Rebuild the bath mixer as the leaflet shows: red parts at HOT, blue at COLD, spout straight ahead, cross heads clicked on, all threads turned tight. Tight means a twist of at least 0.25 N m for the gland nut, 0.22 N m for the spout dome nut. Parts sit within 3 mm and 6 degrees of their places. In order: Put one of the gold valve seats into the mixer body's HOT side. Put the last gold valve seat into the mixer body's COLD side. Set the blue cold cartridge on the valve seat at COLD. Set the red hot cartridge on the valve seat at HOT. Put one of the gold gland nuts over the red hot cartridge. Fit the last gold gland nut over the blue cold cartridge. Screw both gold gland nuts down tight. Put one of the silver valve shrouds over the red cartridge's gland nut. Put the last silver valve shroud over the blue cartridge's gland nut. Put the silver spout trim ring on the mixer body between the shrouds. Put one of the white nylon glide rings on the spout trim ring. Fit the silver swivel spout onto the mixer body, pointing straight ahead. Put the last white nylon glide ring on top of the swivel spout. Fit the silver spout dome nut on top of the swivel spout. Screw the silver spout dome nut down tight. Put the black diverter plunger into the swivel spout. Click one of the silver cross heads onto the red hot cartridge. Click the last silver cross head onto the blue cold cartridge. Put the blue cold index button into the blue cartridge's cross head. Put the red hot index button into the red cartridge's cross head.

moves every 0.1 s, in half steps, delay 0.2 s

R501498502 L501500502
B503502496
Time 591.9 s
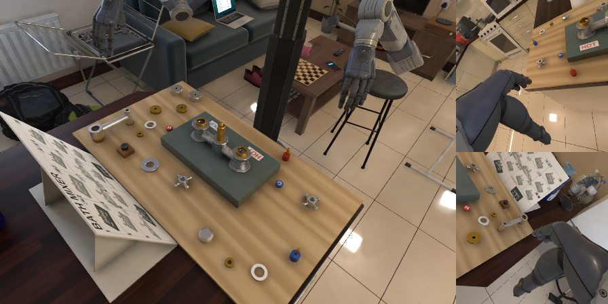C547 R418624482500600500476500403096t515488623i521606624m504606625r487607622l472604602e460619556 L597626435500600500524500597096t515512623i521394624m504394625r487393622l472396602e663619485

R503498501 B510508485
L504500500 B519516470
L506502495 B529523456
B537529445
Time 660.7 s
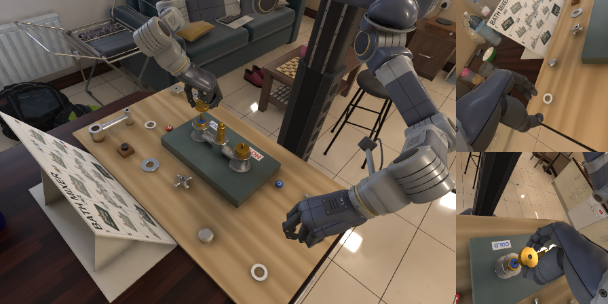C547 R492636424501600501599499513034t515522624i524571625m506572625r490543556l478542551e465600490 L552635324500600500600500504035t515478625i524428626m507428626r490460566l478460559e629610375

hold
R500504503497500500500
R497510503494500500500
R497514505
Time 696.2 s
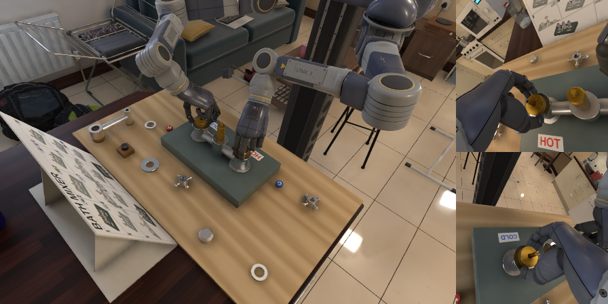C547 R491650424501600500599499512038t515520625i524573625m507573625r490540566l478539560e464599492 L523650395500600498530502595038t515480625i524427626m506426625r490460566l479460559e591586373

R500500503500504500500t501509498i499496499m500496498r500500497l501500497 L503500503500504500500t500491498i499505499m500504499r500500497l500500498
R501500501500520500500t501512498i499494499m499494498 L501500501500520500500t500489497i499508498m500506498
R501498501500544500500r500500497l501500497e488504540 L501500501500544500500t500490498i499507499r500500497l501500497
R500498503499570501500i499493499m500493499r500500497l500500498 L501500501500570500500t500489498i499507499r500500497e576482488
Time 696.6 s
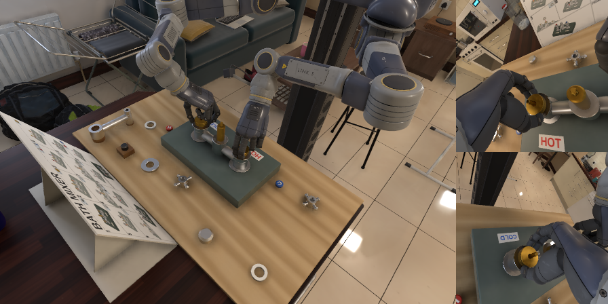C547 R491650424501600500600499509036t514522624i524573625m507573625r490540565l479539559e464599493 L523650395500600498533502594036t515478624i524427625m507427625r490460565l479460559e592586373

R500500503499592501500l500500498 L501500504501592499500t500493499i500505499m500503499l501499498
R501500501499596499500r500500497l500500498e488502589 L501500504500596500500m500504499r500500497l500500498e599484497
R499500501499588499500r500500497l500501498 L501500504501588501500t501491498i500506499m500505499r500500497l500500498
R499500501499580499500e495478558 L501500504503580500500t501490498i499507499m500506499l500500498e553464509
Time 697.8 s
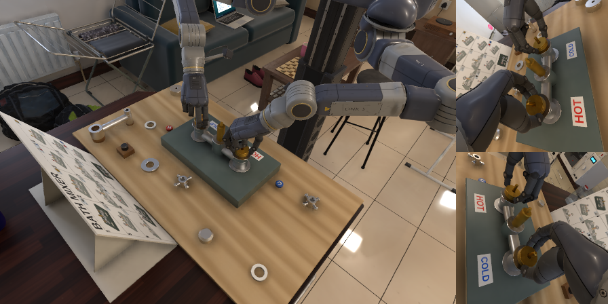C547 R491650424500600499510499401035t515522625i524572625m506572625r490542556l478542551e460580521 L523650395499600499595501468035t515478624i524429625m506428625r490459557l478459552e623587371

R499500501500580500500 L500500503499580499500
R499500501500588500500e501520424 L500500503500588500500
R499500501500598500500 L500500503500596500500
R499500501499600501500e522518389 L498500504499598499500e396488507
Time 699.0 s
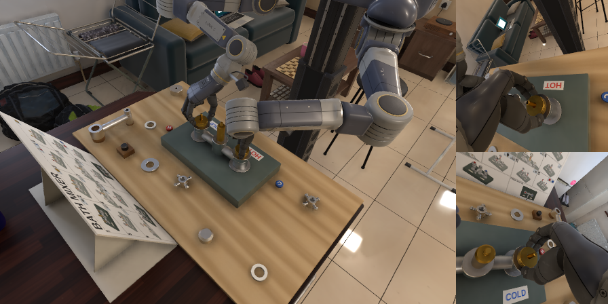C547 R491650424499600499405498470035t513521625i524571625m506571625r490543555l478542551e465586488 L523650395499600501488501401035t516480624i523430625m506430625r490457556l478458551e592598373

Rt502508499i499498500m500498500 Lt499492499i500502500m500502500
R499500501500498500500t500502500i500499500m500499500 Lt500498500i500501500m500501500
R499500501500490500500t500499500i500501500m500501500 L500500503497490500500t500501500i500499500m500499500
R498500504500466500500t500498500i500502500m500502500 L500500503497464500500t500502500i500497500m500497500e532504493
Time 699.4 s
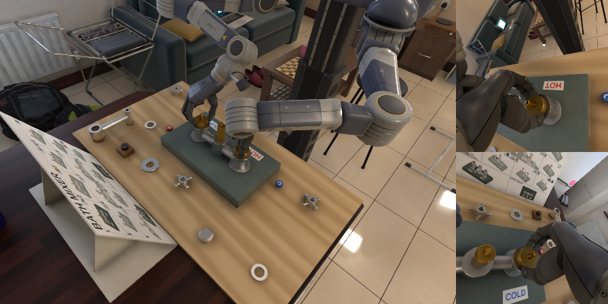C547 R492650424498600499405498470035t514521624i524571625m507571625r490543555l478542551e465586488 L523650395499600501488501401035t516480624i523429625m506429625r490457556l478458551e592598373

R500500503500438500500t500497500i500504500m500504500 L500500503500438500500t500503500i500496500m500496500e560506489
R500500503499414499500t499497500e475480598 L503500503500414500500
R501498504499400499500 L504498502499400501500e598504492
R504498504500398500500t500498500i500501500 L503496500500400503500m500498500r500500501e592490498
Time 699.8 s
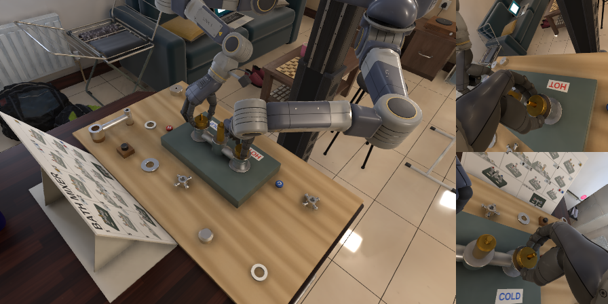C547 R491650424499600499415498447041t514517625i524573625m507573625r490543555l478542551e462584496 L522650395499600500513501401041t516483625i524427625m506427625r490457556l478458551e599598372

R503498503500404500500t501500500i500501500m500501500r500499502l500499501e499468576 L501498501501406501500i500499500r500503503l500500503
R500498500499420499500r500498506l501498505e504462550 L500500500501420501500t499500500r500502506l501502505e552462501
R499496499497434497500t501501500m500501500r500498504 L501500499500434503500t499499500i500498500m500499500r500501504l501503504e533446500
R500498500499442499500 L503500500499442501500i500499500r500500503l501502504
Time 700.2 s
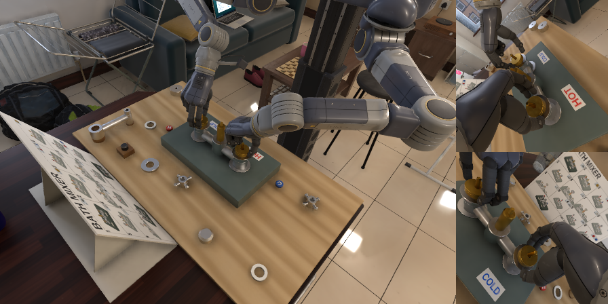C547 R491650424499600500473500404046t513515625i524576625m507576625r490543556l478542551e460578516 L523650395499600500576500435045t516484625i524425625m506424625r490458557l478458552e618596371

R500496500497444500500t501501500r500500502l500500502 L503498500500444500500r500500502l500500503
R501496499497440500500i499501500e489584515 L503498503500440500500e497456503
R501498501500436500500r500500502l500500502e491616505 L501500504500438500500r500500502l500500502e492480500
R503500503500434500500r500500502 L501500504500438500500r500500502
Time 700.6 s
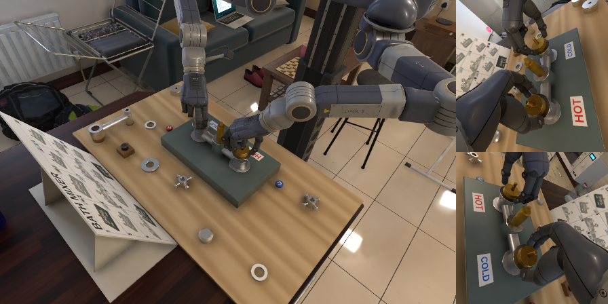C547 R491650424500600499519499402045t514516625i524576625m507576625r490541561l479540556e460577521 L523650395499600499597501477045t515483625i524424625m506423625r490460562l479461557e623584371

R501500501500430500500r500500502l500500502 L501500501500432500500r500500502
R503500500500424500500r500500502 L500498500501424501500r500500502
R503500500500420500500r500500502e505524434 L500498500500418503500
R503500500500408500500l501500501 L500498500500406500500e407518498
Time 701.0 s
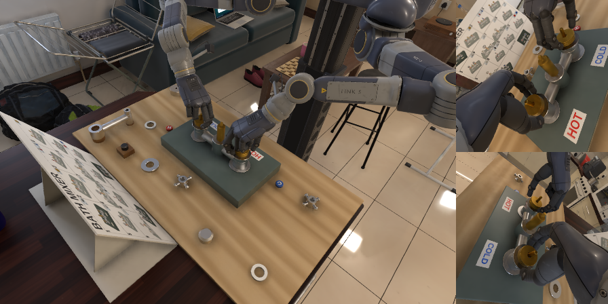C547 R491650424501600499563499423045t515516625i523577625m507576625r490541563l478540558e460596519 L523650395500600499597501525045t515483625i524424625m506423625r490460565l478461559e620581371

R501498501499400501500r500499501 L501498501500398500500
R501500501499410501500r500499501 L501498501499410499500e397520512
R501500501501430501500e520488423 L503500503499430499500
R501498501501462501500 L503500503499460499500
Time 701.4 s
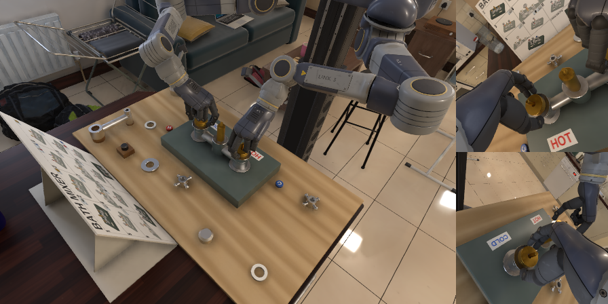C547 R491650424502600499598498480045t515516625i523577625m507576625r490541565l479540559e461599502 L523650395499600499559501580045t515483625i524424625m506423625r490460566l478461559e602586371

hold
hold
hold
Rt500505500i500496500m500496500 Lt500495500i500504500m500504500
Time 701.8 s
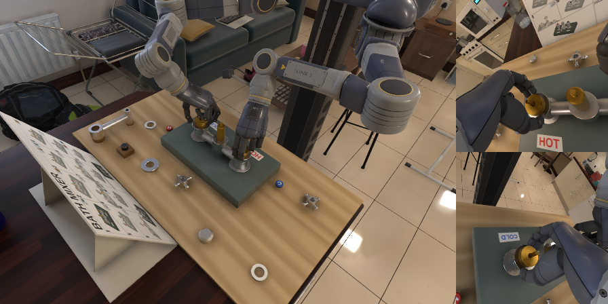C547 R491650424502600500599498513045t515516625i523577625m507576625r490540566l479540559e464598492 L523650395499600498530502595045t515483625i524424625m506423625r490460566l478461559e591588373

Rt500506500i500495500m500495500 L500498500500502500500t500494500m500505500
R501498501500504500500t500506500 L501498501500504500500i500504500m500505500
Rt500505500i500501500m500501500 L503500503500504500500t500495500i500499500m500499500
R501500501499504501500t500501500i500499500m500499500 L503500503500504500500t500494499i500503500m500503499
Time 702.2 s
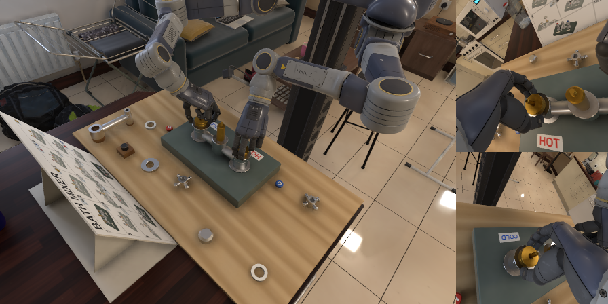C547 R491650424502600500599498512040t515520625i523574625m507574625r490540566l479540559e464598492 L523650395500600498531502595039t515480625i524426625m506426625r490460566l478461559e591588373

R501500501500508500500t501507498i500496499m500495498r500500499l500500499 L501500501500508500500t501487497i499507499m500507498r500500497l501500498
R501498501500528500500t501514497i499492499m499491498r500500497l500500497 L501498501500528500500t501483495i499511498m500511497
R501500501500554500500t502518495i499490498m499490497e486506553 L501498501500554500500r500500497l501500497
R501500504500580500500r500500497 L503500503500580500500t501482495i499510498m500510497r500500497e587482489
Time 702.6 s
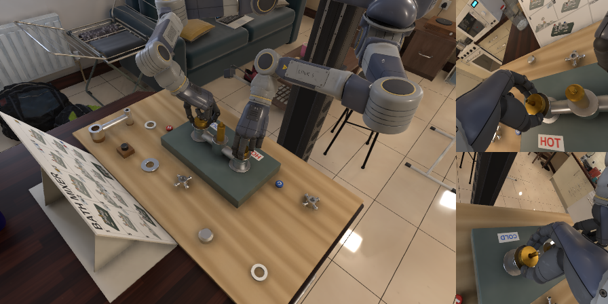C547 R491650424502600500600498508037t515522625i524574625m507574625r490540566l479540559e463598493 L523650395500600498535502594036t515477625i524426625m506426625r490460565l479461559e593588372

R501498504500596500500t502518495i499490498m500490497r500500497l501501498 L503500503500596500500t500485497i499508499m500509498l501500498
R501500501500594500500t502517496l501501498e490496584 L503498503500594500500t500487497i499507499m500508498r500500497l500500498e596482499
R501500501499586499500r500500497l500501498 L503500506503586500500t500485497i499508499m500509498l500500498e572468505
R501498501497578500500t502518496m500491498r500500497l500500498e497460554 L503500506503578500500t501482496i499510498m500511497r500499497l500500498e543458509
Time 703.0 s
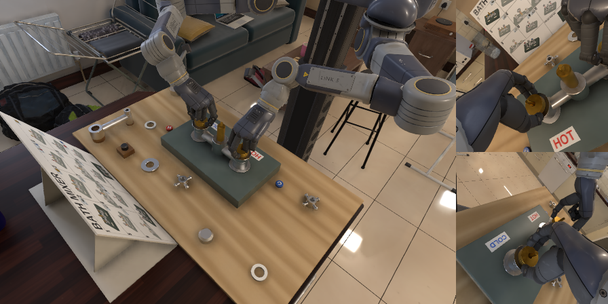C547 R491650424501600500589499454034t515524624i524573625m506573625r490540562l479540556e460599509 L523650395500600498579501562035t516477624i524428625m506427625r490460561l479461556e610585370

R500498503500568500500e497440532 L503500503501570501500r500499497l500499498
R500500503500562500500r500501498l500500498 L503500503501562501500l500499498
R499500501500562500500 L501500501500558500500t501483496i499509498m500510497r500499498
R499500501500560500500e506422489 L500500503500558500500i499508498l500499499e506568495
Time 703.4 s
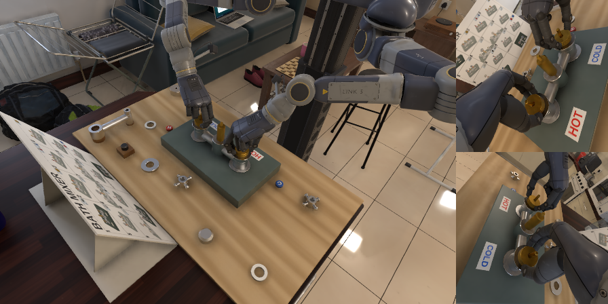C547 R491650424501600499548499412034t515523624i524572625m506572625r490540559l479540553e459590521 L523650395499600499600501506034t515477624i524428625m506427625r490460558l479460553e621577371

R501500501500558500500r499501499l500501499e504450486 L500498503500558500500t501487497i499507498m500508497r500499499l500499499e502598496
R501500501500556500500e506464476 L501498504500558500500i499506499m501508498r500498499e490602501
R500500503500558500500 L501500504500560500500t501487497m501507498
R500500503500568500500r500501499 L501500504500570500500t501486497
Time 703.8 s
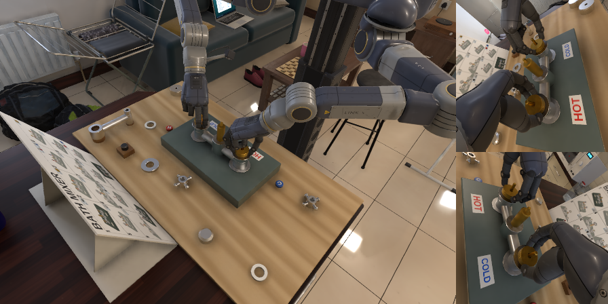C547 R492650424500600499506499400034t515523624i524572625m506572625r490541557l478541552e460577521 L523650395499600500593501464034t515477624i524428625m505427625r490459556l478459551e623590371

R499500501499580499500e499524442 L501500504499580499500t501484497i499507499m500508498
R499500501500590500500 L500500503499588499500t501482495m500509497
R499500501500600500500e516520392 L500500503499598499500t501480495i499508498
R499500501500598500500 L501500504499598499500e401480506
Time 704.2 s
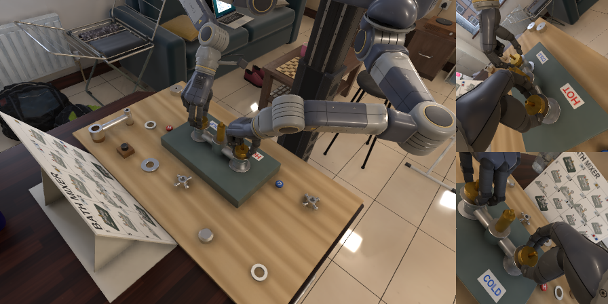C547 R492650424500600498457499410034t515523624i524572625m507572625r490542556l478542551e460577512 L523650395499600500563501422035t515478624i523429625m506428625r490457556l478458551e615601371

R499500501501584501500 L501500504499584499500
R500500503501560501500t507520495r500501499 L501500504499558499500e437484511
R501498501500528500500 L501500504499528499500
R501498501500508500500t512520495m500494498 Lt496480495i500506499m500507498
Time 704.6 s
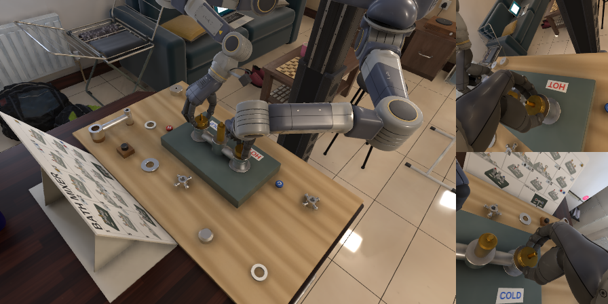C547 R491650424499600499409499458033t510522624i524571625m506570625r490542556l478542551e464582492 L523650395499600501500501400034t517478624i523430625m506429625r490457556l478458551e595599372

hold
R500500500
Rt507511498i498495499m500496499 Lt497489498i500503499m500504499
Rt498501500i500499500m500499500 Lt500499500i499500500m500501500
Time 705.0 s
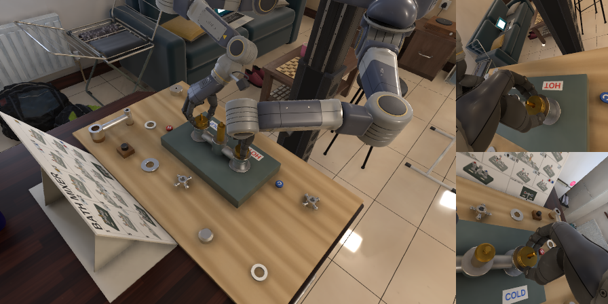C547 R492650424498600499405498469033t510523624i525571625m507571625r490543556l478542551e465583488 L523650395499600501488501401034t518479624i523430625m506429624r490457556l478458551e592598373

R500500500501488499500t497499500i500501500m500501500 L500500503500488500500t500501500i500499500m500499500
R500500500500464500500t498498500i500503500m500503500e485486537 L500500503500464500500t500502500i500497500m500497500
R501500501500438500500t500498500i500504500m500504500 L500500503497438500500t500503500i500496500m500496500e559510490
R501498504500416500500t501496500i500505500m500504500r500499502l500499501 L503498503497416500500e583508490
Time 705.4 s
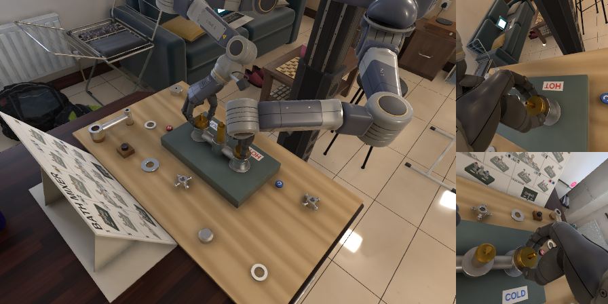C547 R491650424499600499406498466036t509520624i525572625m507571625r490543556l478542551e465583489 L523650395500600501491501400037t519481625i523429625m505429625r490457556l478458551e593598373

R501498504500404500500t504497500i500502500m500503500r500498504 L503498503500404500500e591502494
R501498504500404500500t505498500i499501500l501498505 L501498501501404501500t499501500i500498500r500501504l500501503
R503498503499410499500t504500500r500499506l501499504 L500498500501412501500t498500499m501499500e574486501
R501498501499424499500r500499505 L501498499501426501500t497500499r500502507l501502506
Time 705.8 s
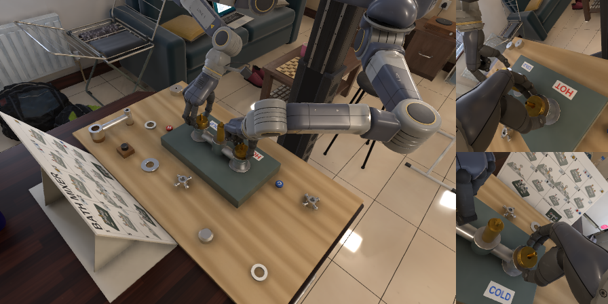C547 R491650424499600499440499420045t510516624i525577625m507576625r490542557l478541552e461578506 L523650395500600500548500412043t518483625i523426625m506425625r490457556l478458551e609600371

R500498500499438499500t501501500r500500504l500500502 L501498499499440501500t498500500e535460500
R499498499497446500500r500500502e499506525 L501500501500446500500i500499500m500499500r499499503l500500503e521444497
R499498501497446500500r500500502l500500502e495542521 L501500501501446501500r500500502l500500502
R501498501499444499500 L500498503501444501500r500500502l500500502
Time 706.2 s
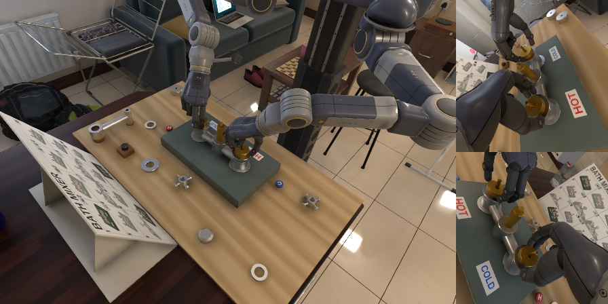C547 R492650424500600499494499400045t514516624i524577625m507576625r490540564l479540556e461573518 L523650395499600500588501452044t516483624i523424625m506424625r490459563l479461557e622594371

R501498501500452500500l500500502 L501498504500454500500
R501498501499474501500r500500501 L501498504500476500500r500501501
Lr500501501
R503498500500500500500 L503498500
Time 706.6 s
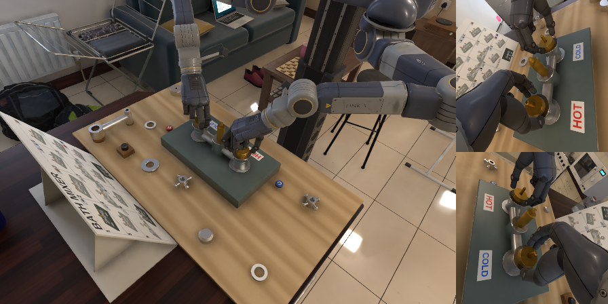C547 R491650424500600499532499405045t514517624i524577625m507576625r490540565l478540558e460582522 L523650395499600500599501489045t516484625i523423625m506423625r490459565l478461559e623582371

hold
hold
R500500503t501504500i500497500m500497500 Lt499496500i500502501m500502501
R500500503500502500500t501505500i500496500m500495500 L501500501500502500500t499495500i500504501m500504501
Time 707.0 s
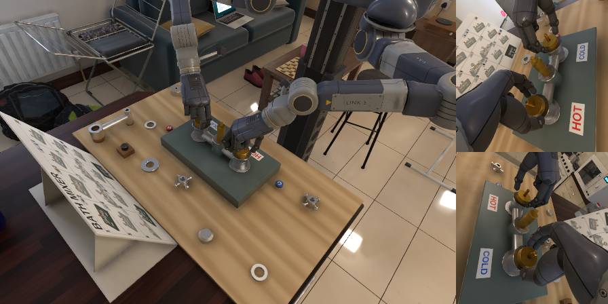C547 R491650424500600498535498406045t514517624i524577625m507576625r490540566l478540559e460584522 L523650395498600500600502492045t516484625i523423625m506423625r490460566l478461559e623582371

R501500501500504500500t500505500i500496500 Lt500495500i500505500m500504500
Rt500504500i500501500m500495500 L501500501500502500500t500495500i500506500m500506500
R503500503500502500500t500501500i500499500m499499500 L501498501500504500500t500500499i500506500m500501500
R501500504500506500500t501508499i500496500m499497499r500500499l501500499 L501498501500506500500t500496499i500502499m500502499
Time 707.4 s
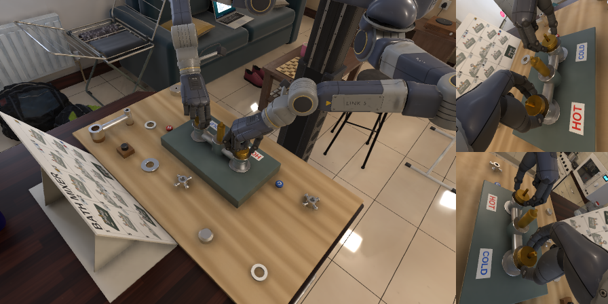C547 R491650424500600498534498406038t515520624i524574625m507573625r490540566l478540559e460583522 L523650395498600500600502491038t515479625i523427626m506426626r490460566l478461559e623582371

R500500503501524501500t501514497i499493499m499494498r500500497l501500497 L503500500500524500500t501489498i500504499m500505498r500500498l501500499
R501500501501544501500t501512497 L503500500500542500500t501485497i499505498m500506498r500500497l501500497
R504500502500554500500t502512497i499493498m500493497r500500497e504472486 L501498501500554500500i499506498m500506498e490564498
R504500502500558500500t503510498i499494499m500494498r500500497l500500498e495526491 L501498501500560500500t498487497r500500497l501500497
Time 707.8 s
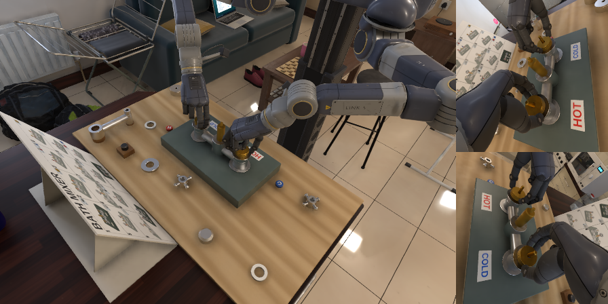C547 R491650424500600499521499402034t514523624i524574625m506572625r490540564l479540557e460580522 L523650395499600501597501478035t517478624i524429625m506427625r490460565l479461559e624584371

R501500501500560500500t506512498i499493499l500500498e492566485 L500500503500560500500t496486497i500507499m500507498r500500497
R501498501499558499500t508514497m500493498r500500497l501501498e494566478 L499500501499558501500t495484497i500508499m500509498l500500498
R506498500499552499500t509516496i498491498r500500497l501501498 L500498500499552501500t495483496m500508498r500500497l500500498
R504498499500534500500l500501498 L500500500500532500500t493482495l500500498
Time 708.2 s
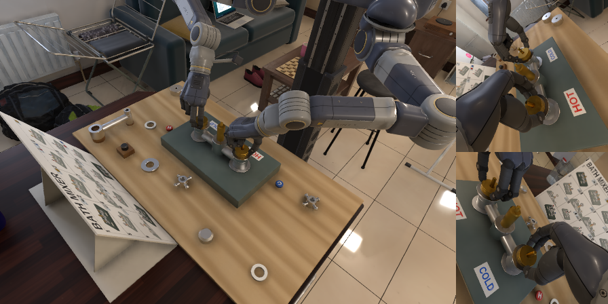C547 R491650424499600499479499402033t511523624i524573625m506570624r490540561l479540555e460583519 L523650395499600501579501439033t519477624i524430625m506428625r490460561l479461555e620596371

Rt508518496i498489498m500492498r500501497l500500498 L499500501500512500500r500499497l500499498
Rt509519496i499490498l500500498
Lt491483496l500499498
R506500500t507514498i499493499m500495499l500501499 Lt494487497i499504499m500506498
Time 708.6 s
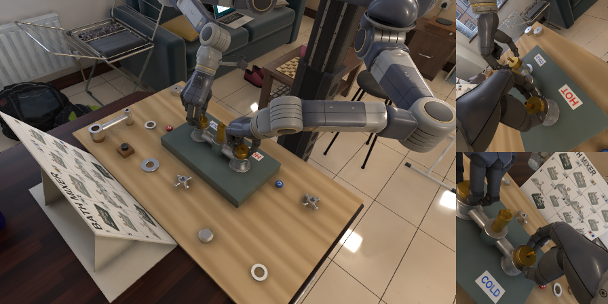C547 R491650424499600499460498408033t511523624i523572625m506569624r490541558l479541552e459588515 L524650396500600502566502425032t520477624i524432625m506428625r491460558l479460553e615598371

Rt502505500i499498500m500498500l500500501 L496500498t498496500i500501500m500502500l500500501
R506500500500496500500t500499500i499501500m500501500r500500501 L497500497497496500500t501500500i500499500m500499500r500500501
R506500500500482500500t500498500i500502500m500502500 L497500497497482500500t500502500i500497500m500498500
R504500502501466499500t501497500i500503500m500503500 L499500499499466501500t499503500i500496500m500496500
R503500503501452499500t501497500i500503500m500503500 L501500501499450501500t499503500i500496500m500496500
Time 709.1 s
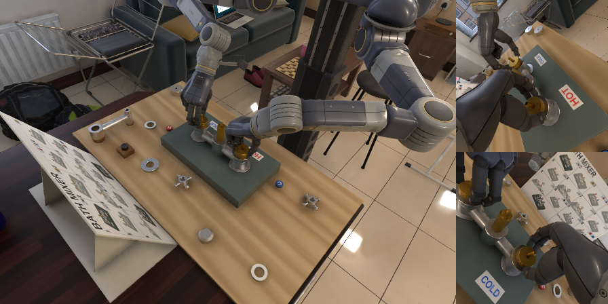C547 R491650424498600499463498407035t510521624i523573625m506570625r491541557l478541552e459588515 L523650396500600501568501426035t521479625i524431625m506427625r491459558l478459553e615598371

R503500503499444499500i500501500 L503500503500442500500t499503500m500498500
R501498501499448499500 L503498503501448501500t499502500i500497500m500499500r500500501l500501501e523468501
R499498501497460500500 L501498501500460503500t497501500r500500503l500500502
R500498500497476500500 L501500501499476501500t496500500i500498500r500500504l500500502
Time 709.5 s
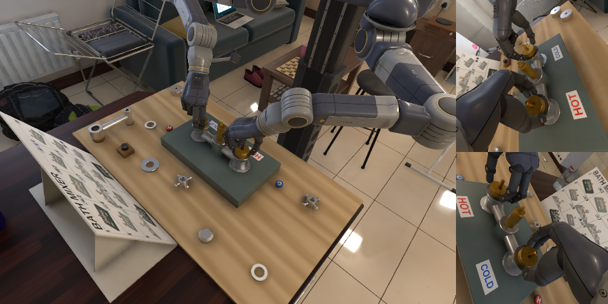C547 R491650424500600499498499400041t511518624i523576625m506574625r491541558l479541552e459586521 L523650395499600501590501456042t520482625i524426625m506424625r491459558l478459553e622595371

R501498501500492500500t502499500i500501500m500502500r500500502l500500502 L501500501500492500500l500500502
Rt503499500r500500504l500500503 Lt498500500
Rt503499500m500502500r500499503l500499503 Lr499500502l500500502
Rt502499500
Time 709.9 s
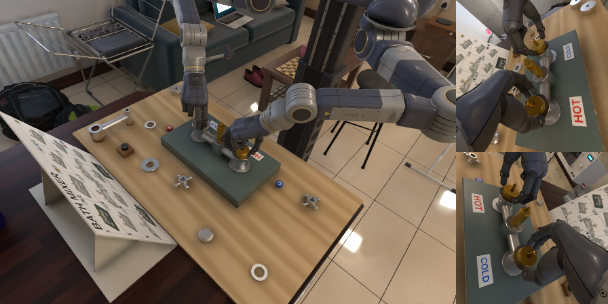C547 R491650424500600498513498401043t512518624i523576625m506575625r491541559l478541553e460586523 L523650395498600501595502470044t516483625i524424625m506424625r491459562l478460555e624591371

Rm500501500r499500502l500500502 L503498503t499500500i500499500r500500502l500500502
R503500503t501500500r499500502l500500503 Lr500500502
Rr500500502l500500502 Lr500500502
R503500503r500500502l500500502 Ll501500501
Rr500500502
